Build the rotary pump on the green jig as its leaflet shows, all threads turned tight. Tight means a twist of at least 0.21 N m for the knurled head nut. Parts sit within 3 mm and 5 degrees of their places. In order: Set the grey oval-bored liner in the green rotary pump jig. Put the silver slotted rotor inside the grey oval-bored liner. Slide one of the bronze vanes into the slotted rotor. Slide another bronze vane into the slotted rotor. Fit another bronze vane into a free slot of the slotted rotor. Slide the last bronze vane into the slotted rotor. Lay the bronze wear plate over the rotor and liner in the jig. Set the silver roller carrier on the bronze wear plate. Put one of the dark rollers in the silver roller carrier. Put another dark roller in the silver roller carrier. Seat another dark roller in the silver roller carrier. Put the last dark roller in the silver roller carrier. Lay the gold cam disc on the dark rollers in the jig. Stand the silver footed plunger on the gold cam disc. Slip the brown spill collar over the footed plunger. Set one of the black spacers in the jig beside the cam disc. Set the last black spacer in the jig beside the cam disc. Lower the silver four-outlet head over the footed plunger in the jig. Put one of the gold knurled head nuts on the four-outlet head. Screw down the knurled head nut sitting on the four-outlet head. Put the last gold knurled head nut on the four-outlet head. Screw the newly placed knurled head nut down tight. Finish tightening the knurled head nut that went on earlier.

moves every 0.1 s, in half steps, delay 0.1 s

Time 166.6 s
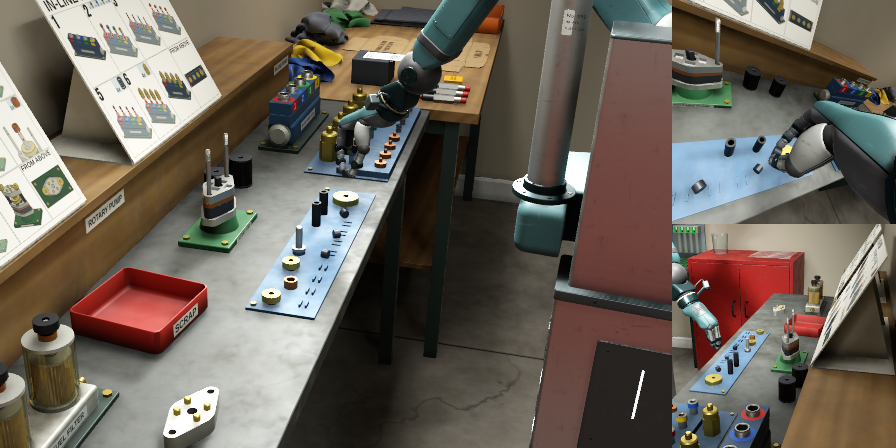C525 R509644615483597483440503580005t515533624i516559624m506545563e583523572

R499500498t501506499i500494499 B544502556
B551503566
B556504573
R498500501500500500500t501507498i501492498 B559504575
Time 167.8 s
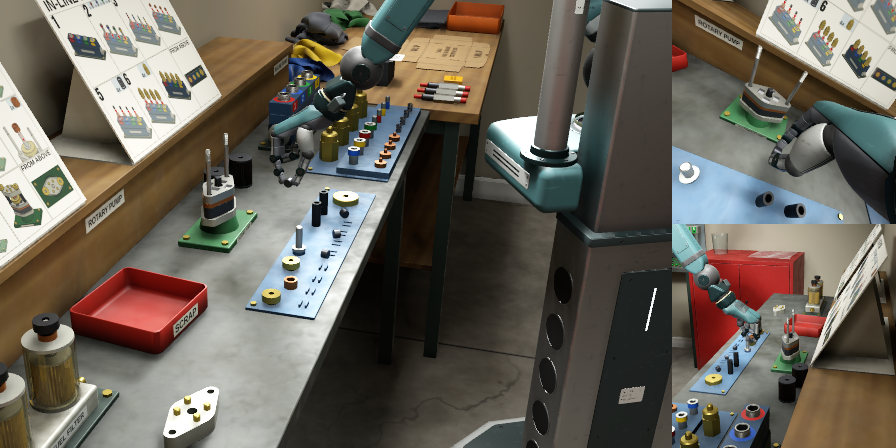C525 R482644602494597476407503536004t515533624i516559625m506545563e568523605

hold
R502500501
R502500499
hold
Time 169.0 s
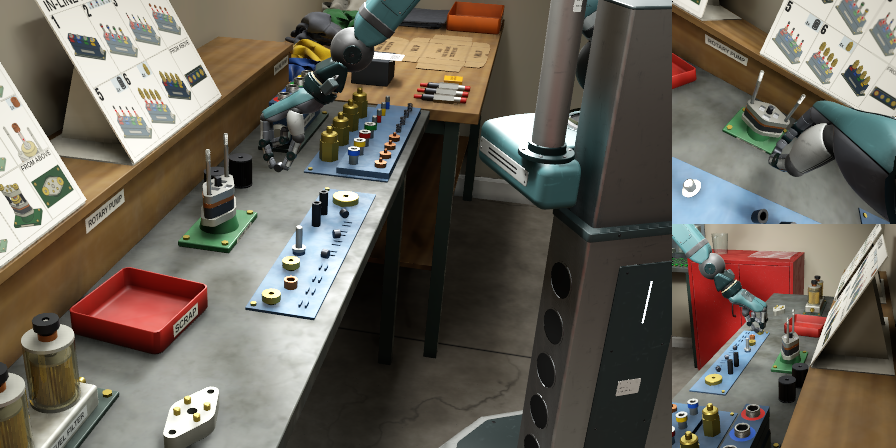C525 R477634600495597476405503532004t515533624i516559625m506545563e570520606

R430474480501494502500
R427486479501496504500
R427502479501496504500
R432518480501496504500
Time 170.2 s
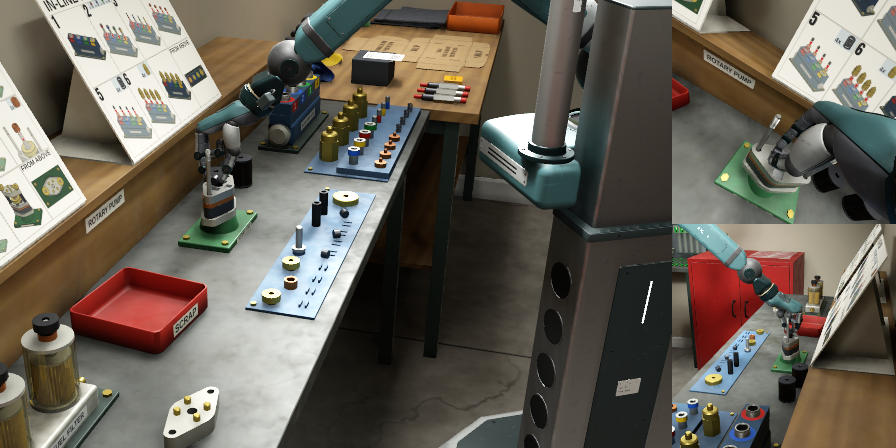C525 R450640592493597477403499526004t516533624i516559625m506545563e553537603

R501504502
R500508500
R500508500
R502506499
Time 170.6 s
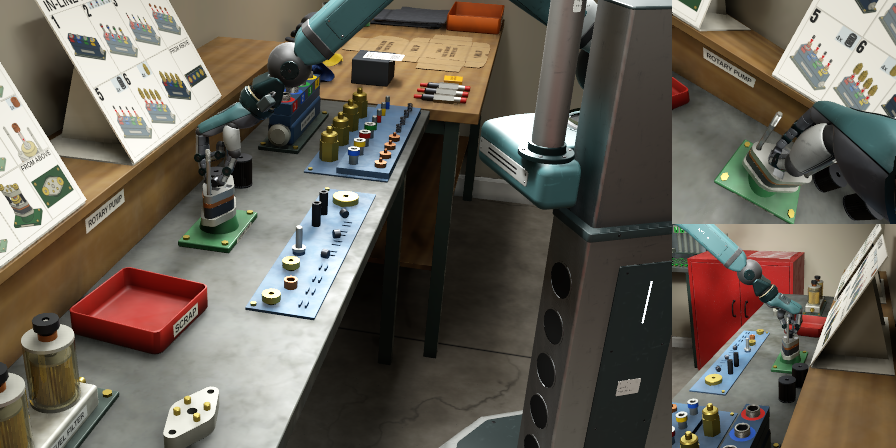C525 R450641592493597477403499526004t516533624i516559625m506545563e553537603

R502506499
R500506500
hold
hold
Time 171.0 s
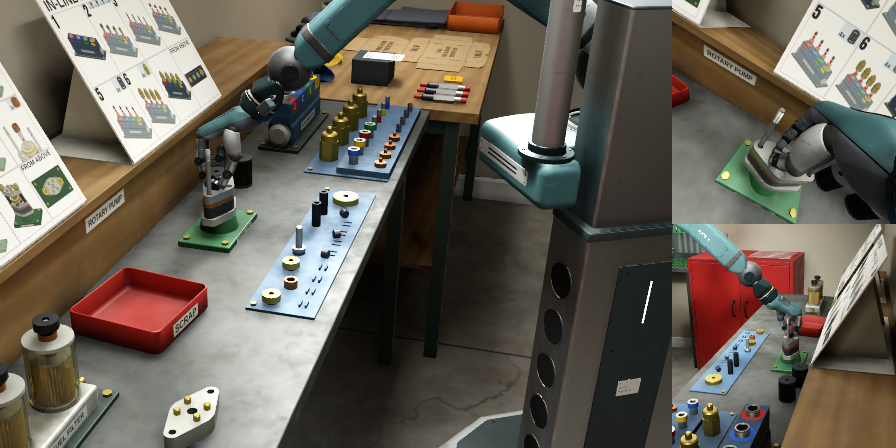C525 R450642592493597477403499526004t516533624i516559625m506545563e552538603

hold
Rt501505499i501494498
Rt500502500i500498500
Rt500499500i500501500
Rt500497500i500503500
hold
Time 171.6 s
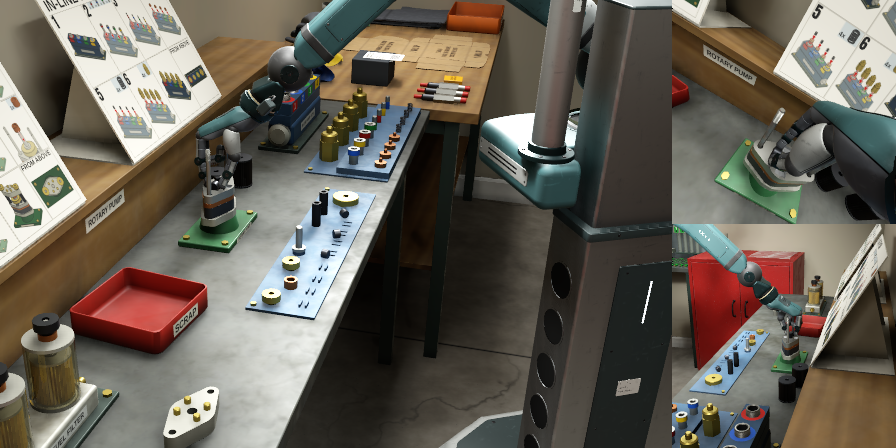C525 R450642592493597477403499526005t516532624i516560626m506545563e552538603

Ri500504500m500500502
Rm500500504
Rm500499504
R500498500m500499507
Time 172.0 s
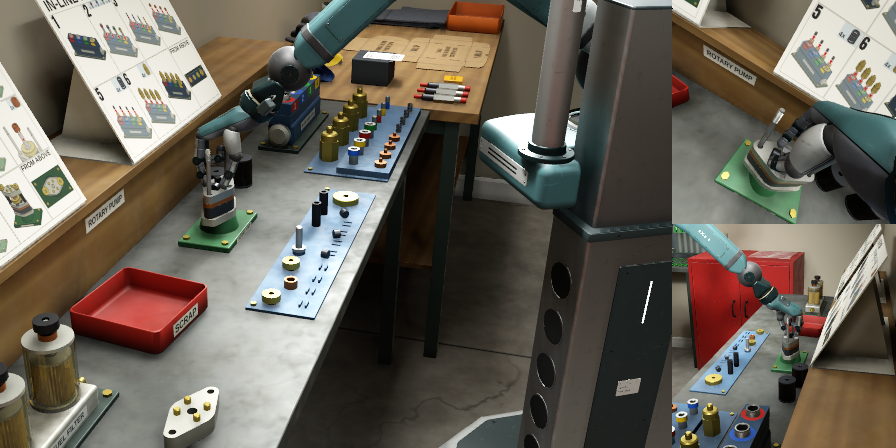C525 R450642592493597477403499526010t515530624i516564625m506545565e552538603

R500484500m500500504
R502464501t500497500i500502500m500501504
R514444504502496501500m500500502
R529436508509492502500m500500502
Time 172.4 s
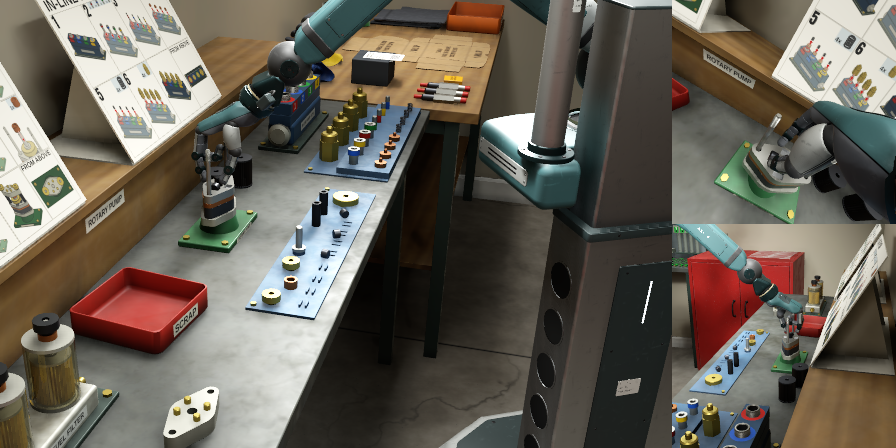C525 R450638592492597477403499526011t515529624i516565625m507544571e554536603

R549454513515484502500i499501500m500500502
R568480518521478500500
R577506522523474500500
R579522523525474501500m500499501
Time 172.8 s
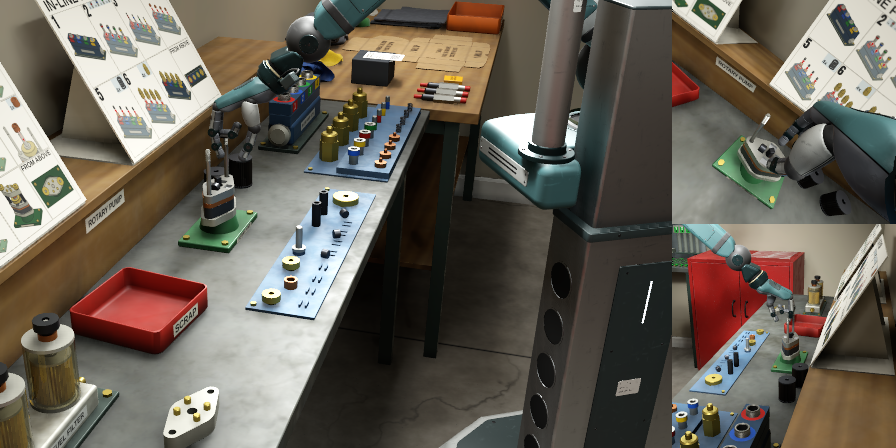C525 R460629595493599486401495515014t515527624i515567626m507544573e563526604

R579534521525474501500
R579538523525474499500
R579540523525476499500
R579538523525476499500
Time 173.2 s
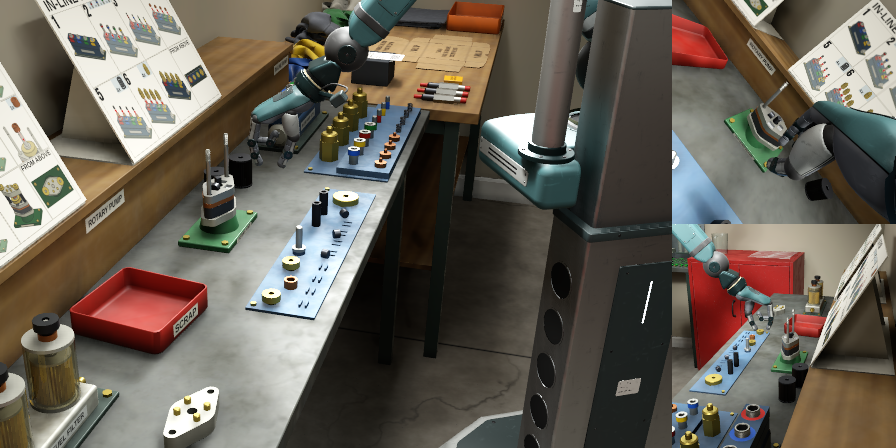C525 R476636601493600503400493495013t515527624i515567626m507543574e569521605

R579540523525476499500
R579542523525476499500
R577544524525476501500
R576546524525476499500
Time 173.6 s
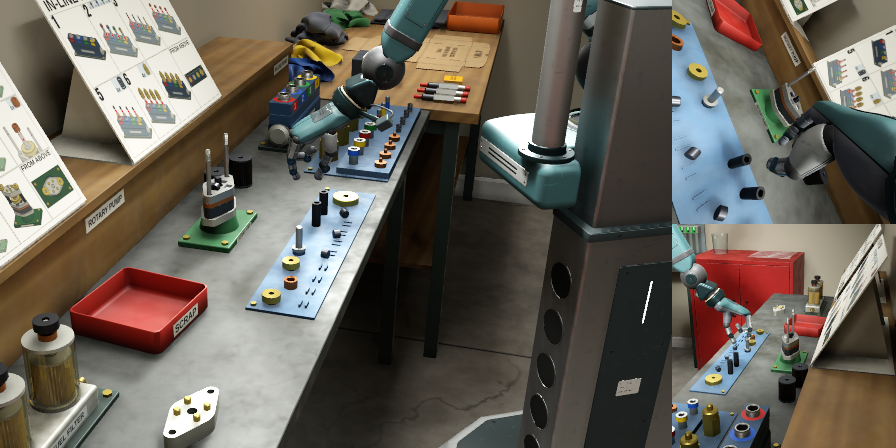C525 R493644606490598519403495476013t515527624i515567626m507543574e572519607

R566548521520480498500
R552546516516486499500
R532540512510490499500
R516532506
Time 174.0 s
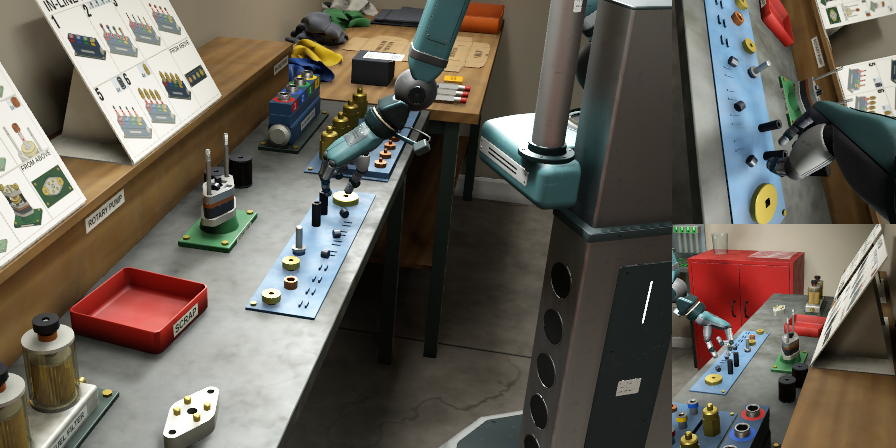C525 R506653611486594532408499462013t515527624i515567626m507543574e570520608

R507518502502498499500
hold
hold
hold
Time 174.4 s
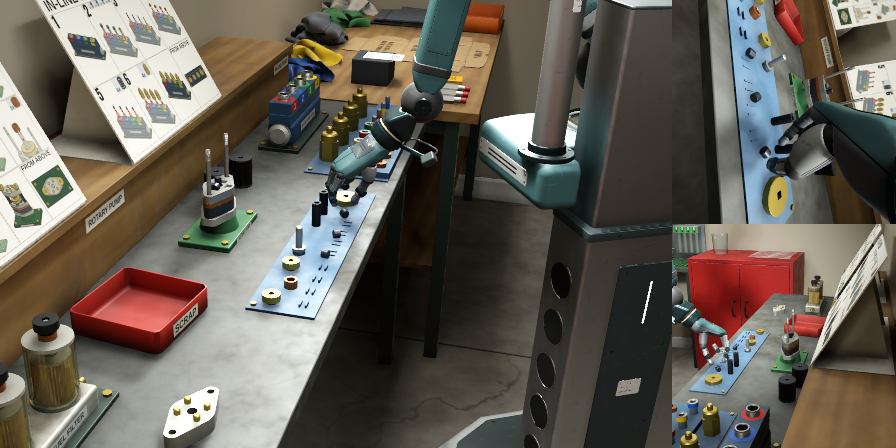C525 R509658612485593534409500460013t515527624i515567626m507543574e567523608

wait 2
R500500500
hold
R499500498
hold
R500500500
hold
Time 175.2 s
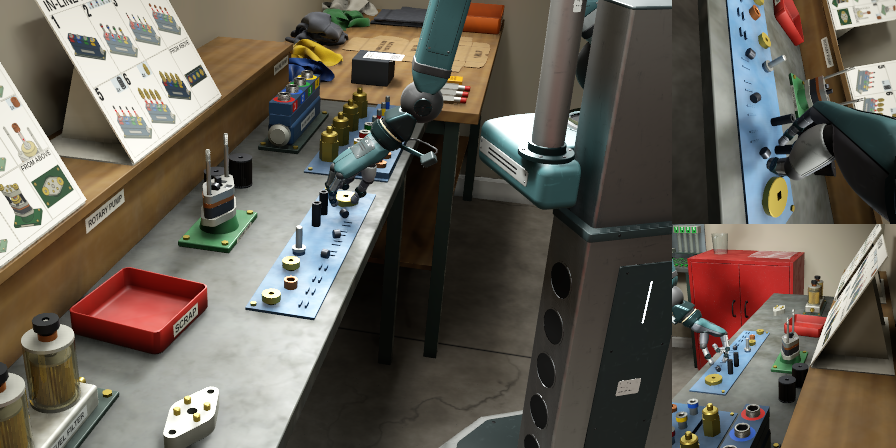C525 R509658612485593534409500459013t515527624i515567626m507543574e567523608

R500506500
R500514500
R500520500
R500522500
R502520499
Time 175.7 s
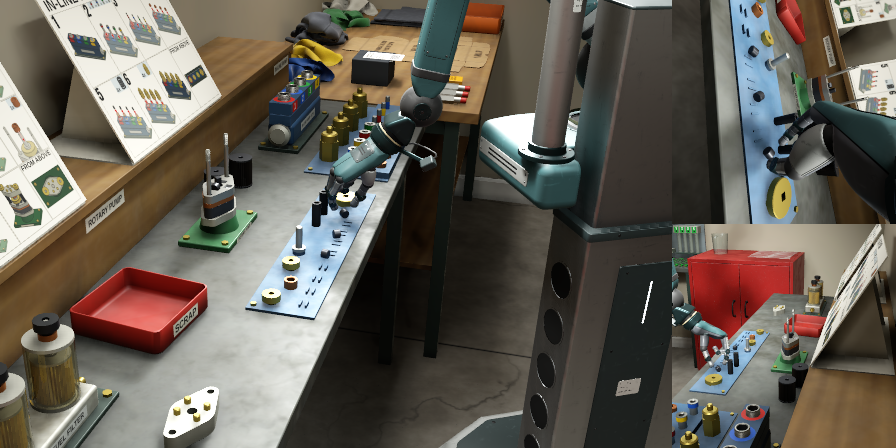C525 R508660612485593534409500460013t515527624i515567626m507543574e564525608

R500516500
R500510500
hold
hold
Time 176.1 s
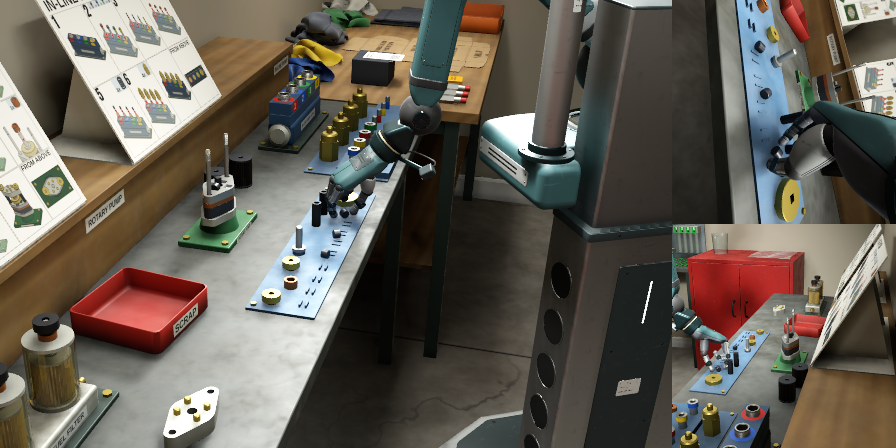C525 R508664612485593534409500460013t515527624i515567625m507543574e561527608

Rt500501500i500499500
Rt500505499i501495499m500500499
R501500502502498499500m500500497
hold
R500500500500500500500i500498500m500500497
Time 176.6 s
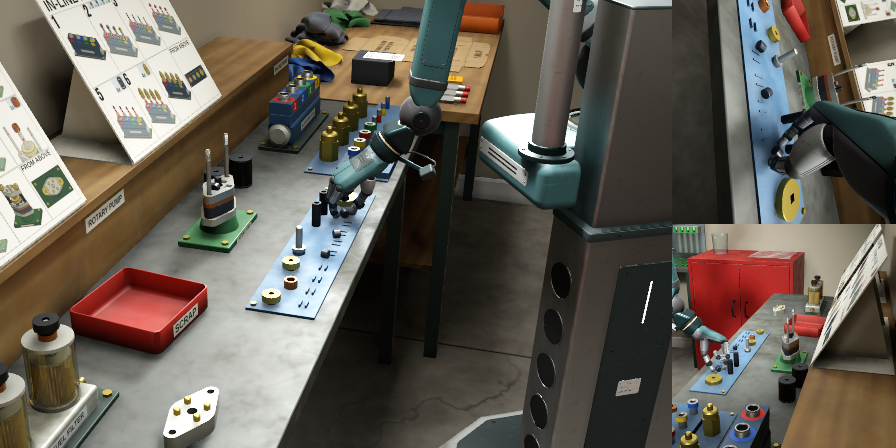C525 R509664612485593534409501459007t515531624i516563625m507543572e561527608

Rt500501501m499500503
Rt500501501i500498501
Rt500502501i500498501
Rt500504500i500496500 B500500500
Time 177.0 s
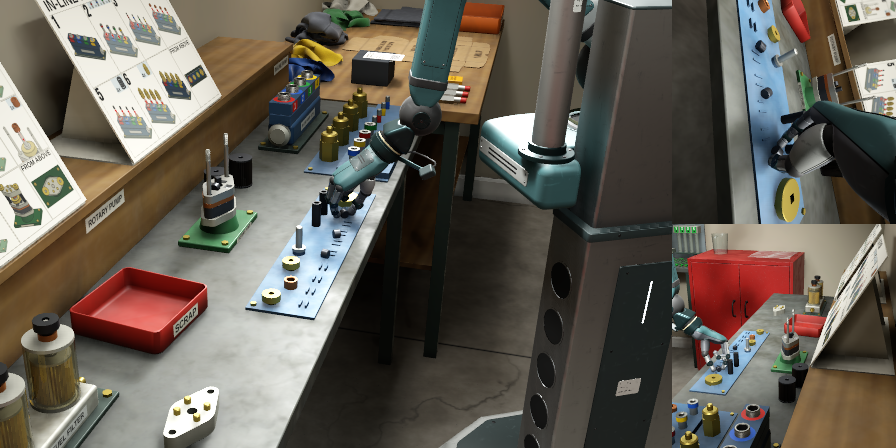C525 R508664612485593534409501459006t515532624i516561625m506543574e561527608

R499488498t500503499i500498499
R497470497t501506498i501494498m500500497
R492450488500496500500t500505498i500495498
R487436477502492499500t500503499i500498499m501500497
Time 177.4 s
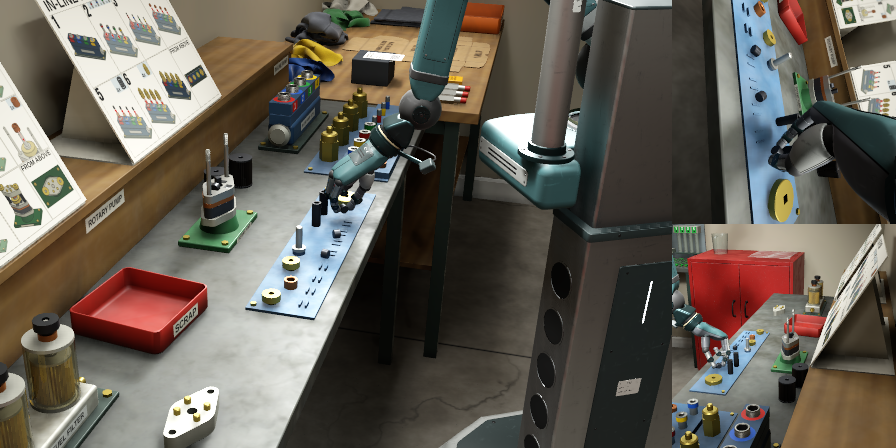C525 R508660611485593534409500459004t515533624i516560625m506543573e564525608

R477434465501490498500m501500497
R470442454501486498500m500500497
R466452445501484498500i500497499m500500497
R464458438501484498500
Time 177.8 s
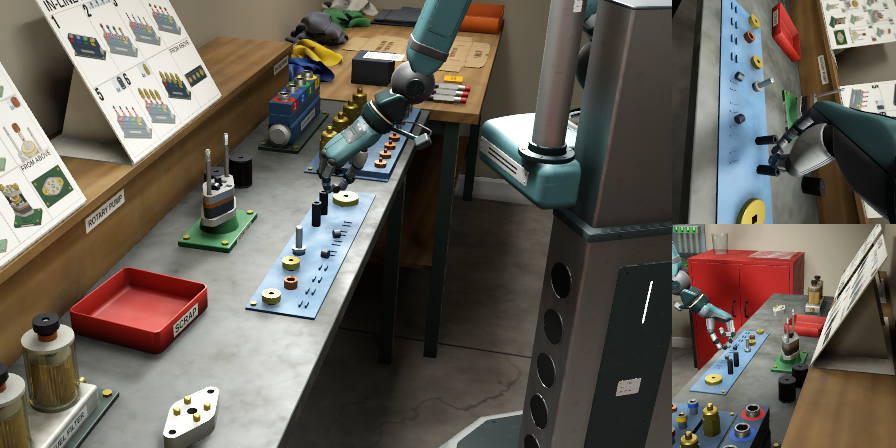C525 R503647603483593534413502451004t515533624i516561625m506544569e574518605

R460462434501484498500
R460466434502484499500
R461470436502484499500
R464472438502486499500
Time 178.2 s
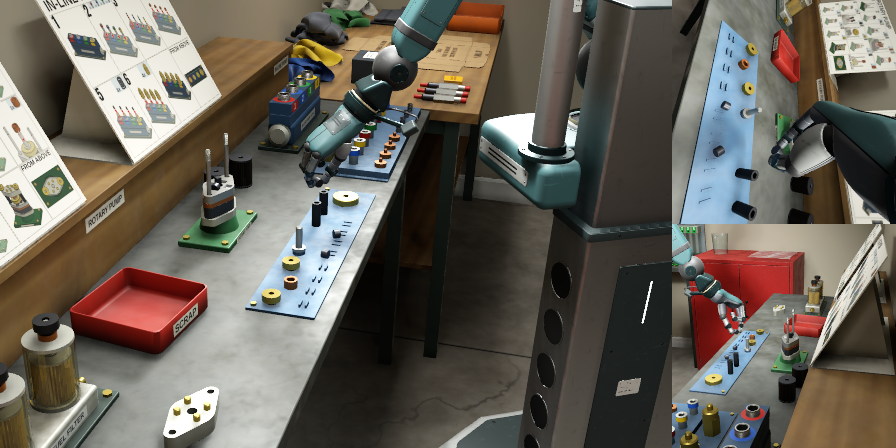C525 R496640592481592533419504442004t515533624i516560625m507544568e577516600

R471476448500490500500
R478482460500492500500
R487490477
R495496489
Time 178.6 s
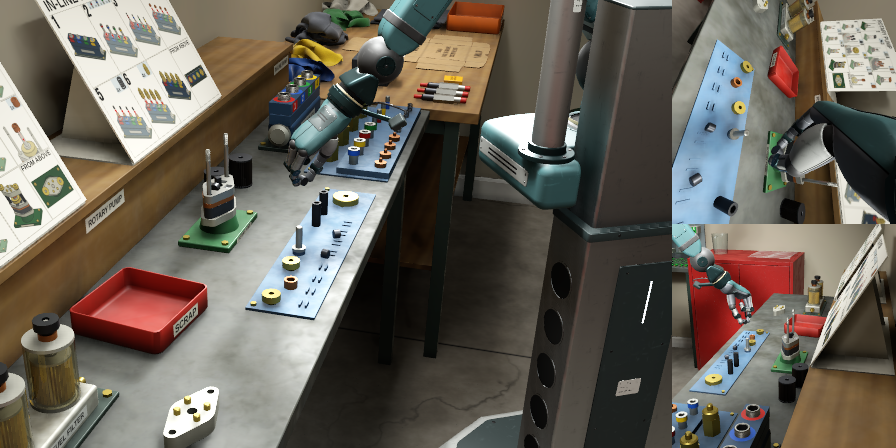C525 R489635581479592532424505435004t515533624i516560625m507544568e576516597

hold
hold
hold
hold
B502500500
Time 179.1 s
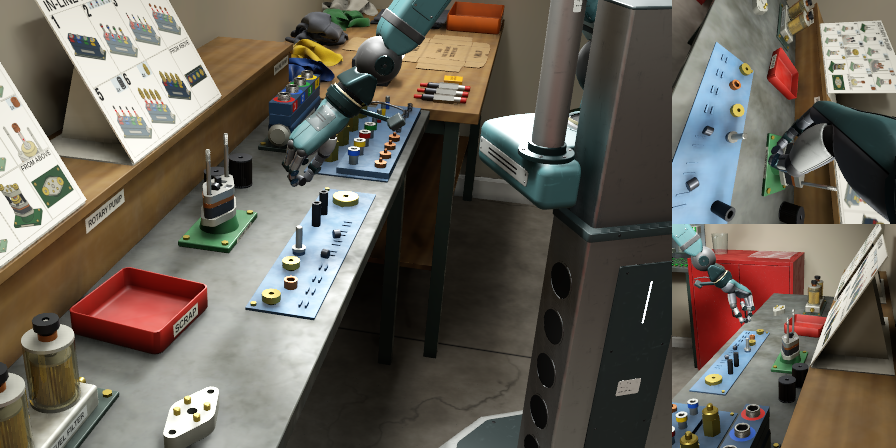C525 R489635580479592532424505435004t515533624i516560625m507544568e576517597

B512500500
B528500500
B543500496
B551499493
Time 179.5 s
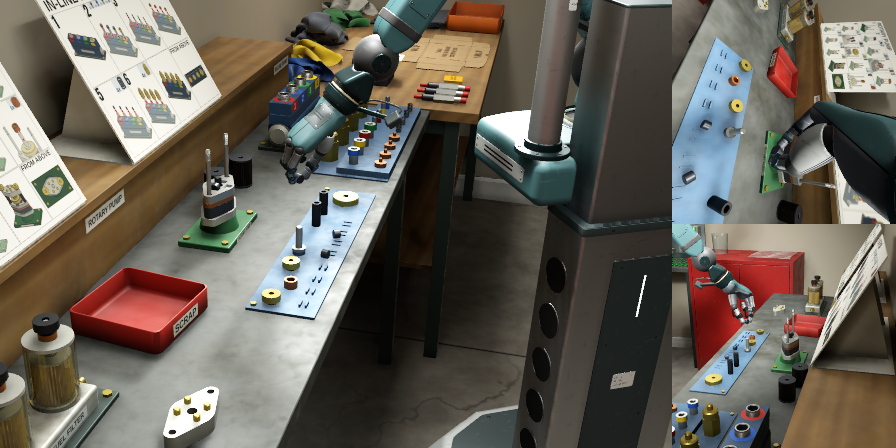C525 R488635582478592532425505434004t515533624i516560625m507544568e575517601

B550499493
B541499495
B525499496
B511499498
